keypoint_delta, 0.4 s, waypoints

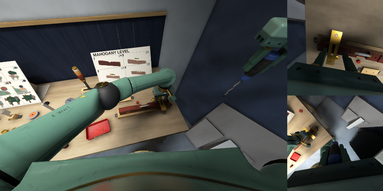R 353 195 248, 2 100 0, 97 -2 -24, 29. L 112 528 342, 1 100 0, -98 1 -20, 50. Base. Head -4 54. Camera 627, 0 81 58, 100 0 0

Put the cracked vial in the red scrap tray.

R499500500529499493472500507 L437497487535500483462500518 E500500
